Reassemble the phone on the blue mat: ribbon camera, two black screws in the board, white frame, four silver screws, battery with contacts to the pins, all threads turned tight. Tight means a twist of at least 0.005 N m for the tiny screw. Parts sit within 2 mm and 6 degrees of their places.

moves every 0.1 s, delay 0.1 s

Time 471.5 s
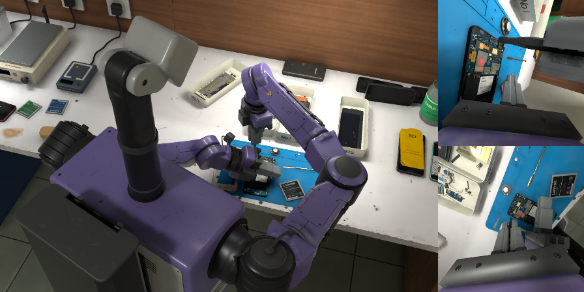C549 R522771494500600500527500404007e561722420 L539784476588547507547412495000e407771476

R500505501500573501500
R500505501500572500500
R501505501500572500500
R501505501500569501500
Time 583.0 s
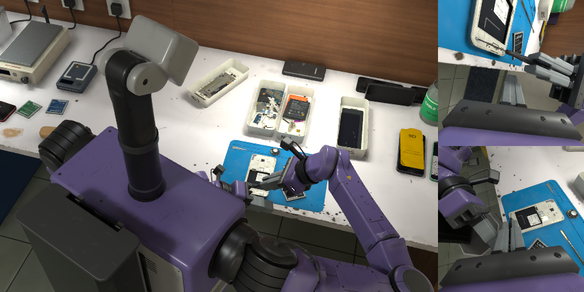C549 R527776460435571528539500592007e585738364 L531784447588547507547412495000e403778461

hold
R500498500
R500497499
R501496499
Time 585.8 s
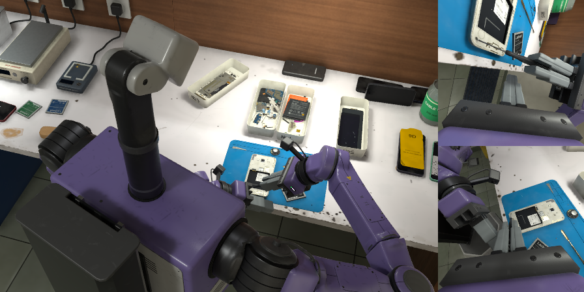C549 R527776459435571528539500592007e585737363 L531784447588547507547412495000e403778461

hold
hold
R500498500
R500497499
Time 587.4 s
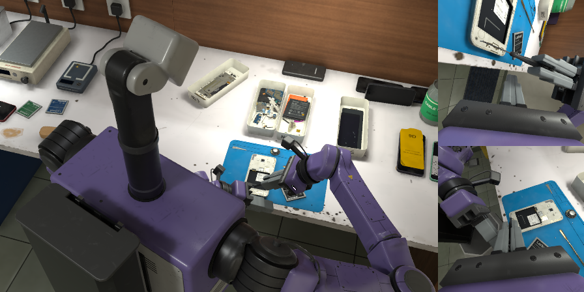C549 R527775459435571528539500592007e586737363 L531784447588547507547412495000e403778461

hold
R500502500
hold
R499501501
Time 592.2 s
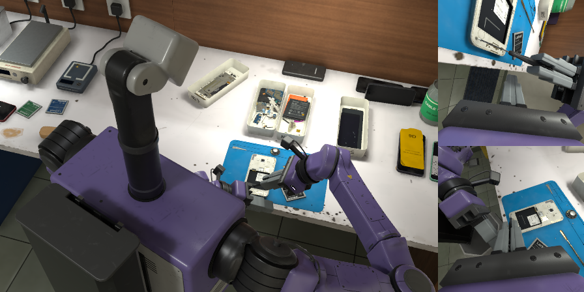C549 R527775459435571528539500592007e586737363 L531784447588547507547412495000e403778461

hold
hold
hold
hold
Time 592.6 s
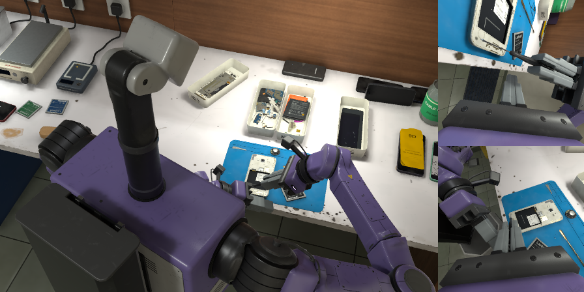C549 R527774459435571528539500592007e586737363 L531784447588547507547412495000e403778461

hold
R500501500
R500502500
R500503500
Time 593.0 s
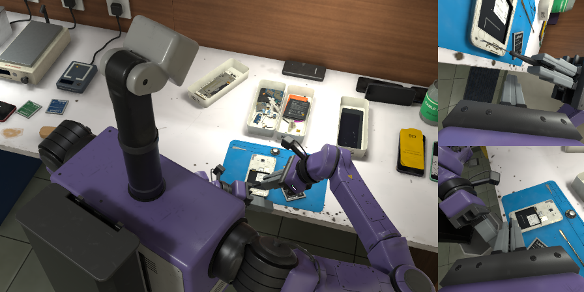C549 R527775459435571528539500592007e586737363 L531784447588547507547412495000e403778461

R500503500
hold
hold
hold
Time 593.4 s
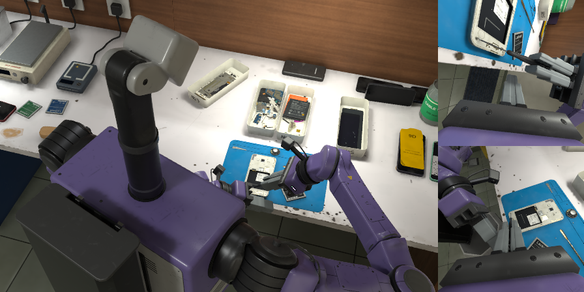C549 R527775459435571528539500592007e586737363 L531784447588547507547412495000e403778461

R499500500
hold
hold
R499501500
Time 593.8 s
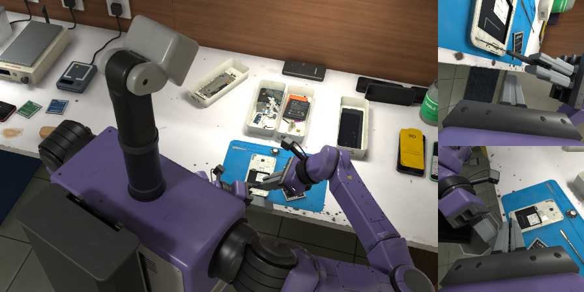C549 R527776460435571528539500592007e586737363 L531784447588547507547412495000e403778461

hold
R499501500
hold
R499500501
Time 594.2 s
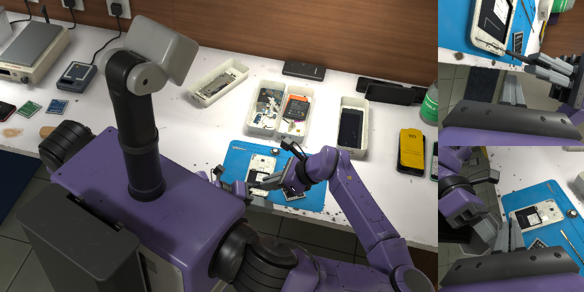C549 R527776460435571528539500592007e586737363 L531784447588547507547412495000e403778461

hold
R499499500
R500498500
R501497499
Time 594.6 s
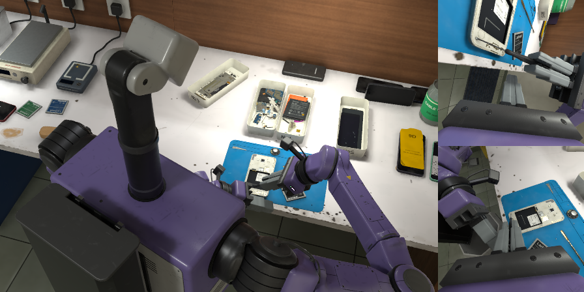C549 R527776460435571528539500592007e586737364 L531784447588547507547412495000e403778461

R502496500
hold
R501497500
hold
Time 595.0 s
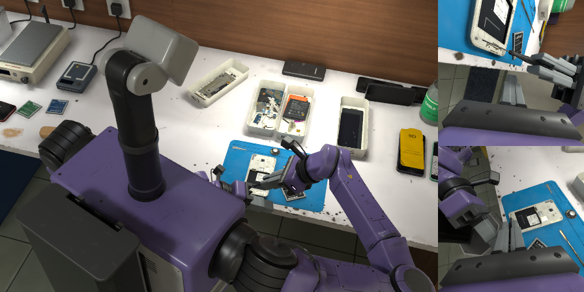C549 R527775460435571528539500592007e586737364 L531784447588547507547412495000e403778461

hold
hold
R497497501507489490500
R494494503514477480500
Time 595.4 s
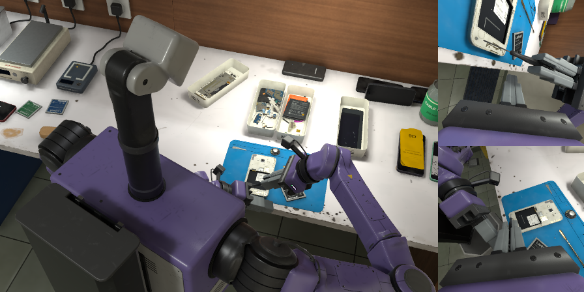C549 R527774460435571528539500592007e586737364 L531784447588547507547412495000e403778461

R491491504517467472500e502487531
R490491505516463470500
R489492505514461470500
R488493506512460472500
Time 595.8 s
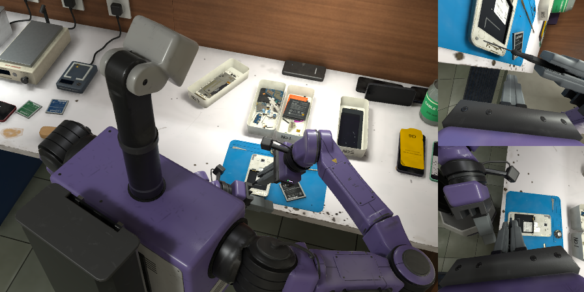C549 R524772461451585521497475597007e587733372 L531784447588547507547412495000e403778461

R488494506509459473500
R488494506506458474500
R487495506503457475500
R487496506501456476500e482467547
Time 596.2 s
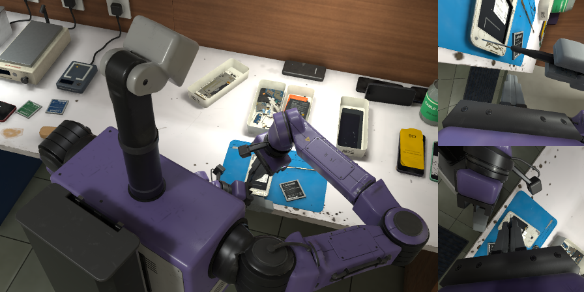C549 R520770463473596511443475578007e585723387 L532784447588547507547412495000e403778461

R486497505498456478500
R487498505497458480500
R491499504497470486500
hold
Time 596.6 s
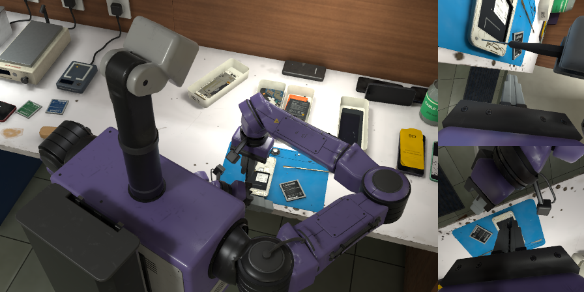C549 R515769465497600501408496538007e578711403 L531784447588547507547412495000e403778461

hold
hold
hold
hold
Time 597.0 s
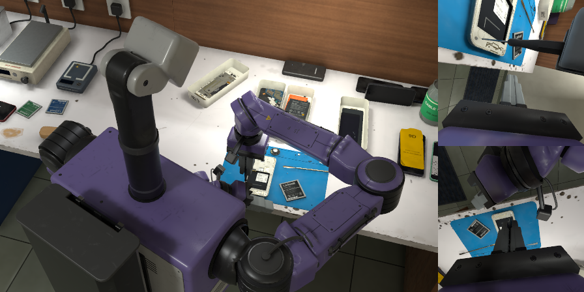C549 R515769465500600500405500531007e575708407 L532784447588547507547412495000e403778461

R499501500500481500500
R499502500500464500500
R499502500500465500500
R499502500
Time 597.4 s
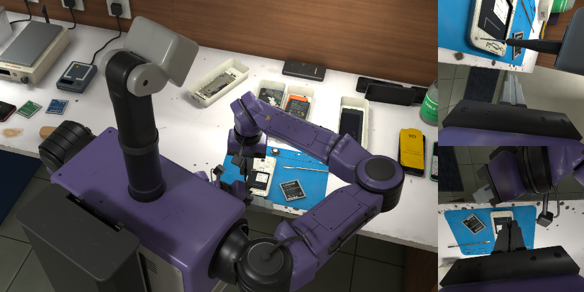C549 R515769465500600500400500506007e575707407 L532784447588547507547412495000e403778461

R499503500
R500503500500504500500
R501503500500525500500e501511500
R501502500500548500500
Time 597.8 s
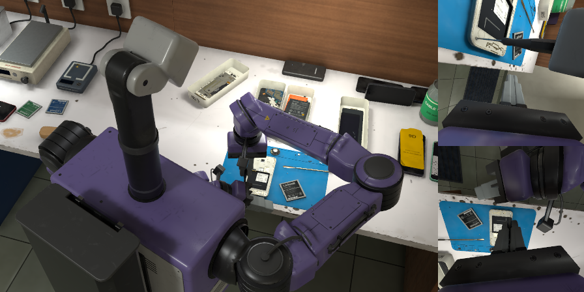C549 R515770465500600500400500499007e575706407 L531784447588547507547412495000e403778461

R501501499500565500500
R501501499500571500500
R500502499500573500500e501521498
R500502499500573500500 Le500501500
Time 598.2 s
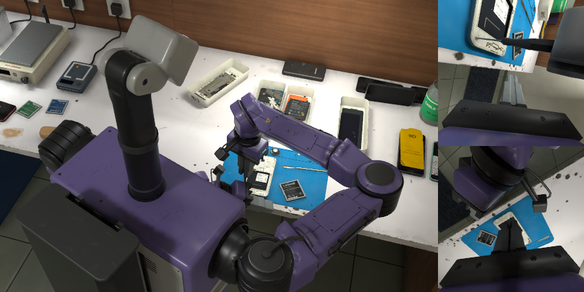C549 R515770465500600500426500568007e575711407 L531784447588547507547412495000e403778461

R500502499500573501500
R500501499500572501500
R500501499500573500500
R500501499500573500500
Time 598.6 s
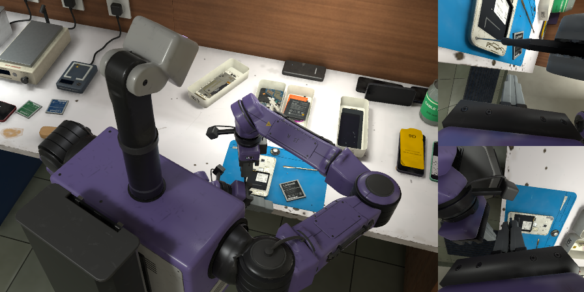C549 R515770465500600500506500600007e575719406 L531784447588547507547412495000e403778461

R499501499500573500500
R499501499500572500500
R499501499500572500500e495523499
R499501500500572500500
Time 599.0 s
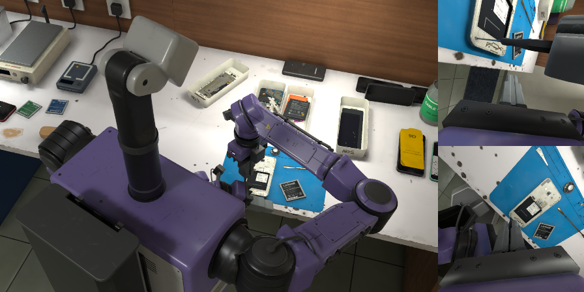C549 R515770465500600500581500559007e575724406 L531784447588547507547412495000e403778461

R499501500500573500500
R499501500500573500500
R499501500500573500500e491524500
R499501500500572500500
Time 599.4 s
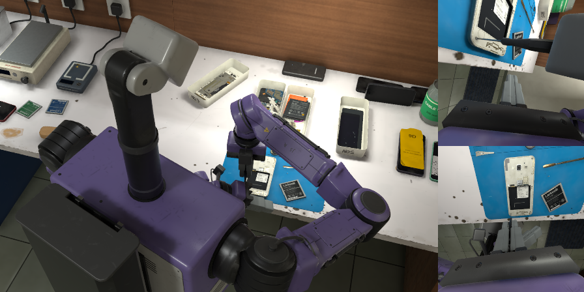C549 R515771464500600500597500475007e572732406 L531784447588547507547412495000e403778461

R499501500500572500500
R499501501500573500500
R499501501500573500500
R499501501500573500500e490516500
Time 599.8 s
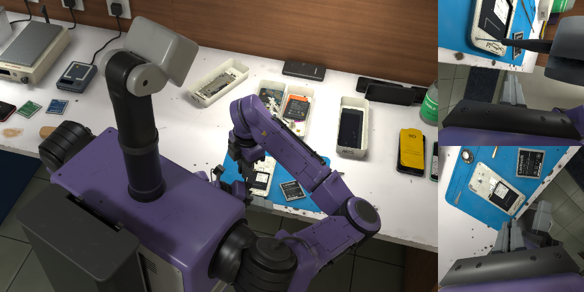C549 R514771465500600500542500409007e569740406 L531784447588547507547412495000e403778461

R499501501500572500500e494510499
R500501501500572500500e497504500
R500501501500572501500e500501499
R500501501500569501500
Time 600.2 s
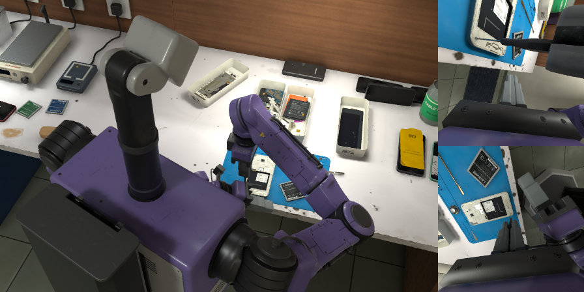C549 R514771465501600500457500410007e567744406 L531784447588547507547412494000e403778461

R500501500500548501500e499503499
R500501500500525500500
hold
hold
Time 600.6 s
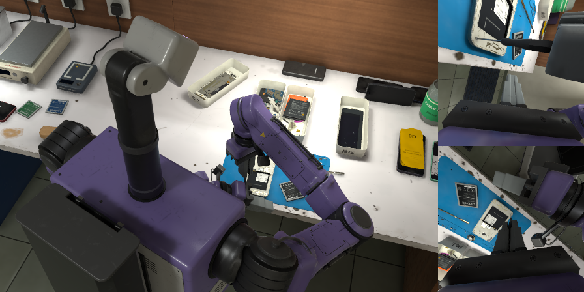C549 R514771465500600500417500445007e566744406 L531784447588547507547412495000e403778461

hold
R500499500
R500497500500498500500
R499496500500493500500
R499496500500485500500
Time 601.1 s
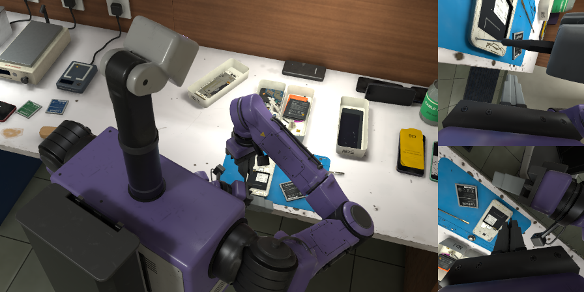C549 R514770465500600500417500444007e567744406 L531784447588547507547412495000e403778461

R500498500500467500500
R500499499500448500500
R500500499500435500500
R499500499500431501500
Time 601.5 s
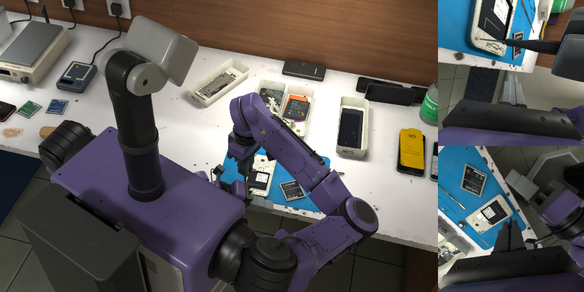C549 R514769465500600500448500414007e568741406 L531784447588547507547412495000e403778461

R500500499500431501500
R500499499500431500500
R500499499500430500500
R500499499500430500500e507480500
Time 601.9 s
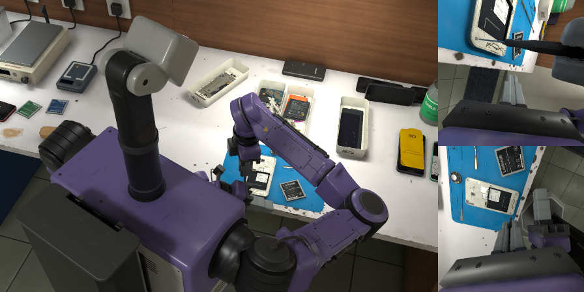C549 R514769465500600500530500404007e572733406 L532784447588547507547412495000e403778461

R501500499500430500500
R501500500500430500500
R501500500500430500500
R501500500500430501500
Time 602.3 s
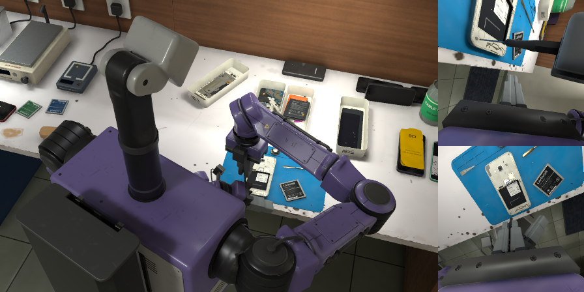C549 R514769464501600500591499460007e574726407 L531784447588547507547412495000e403778461

R501500500500430501500e504484498
R501499500500430501500
R501499500500430500500
R501500500500430500500
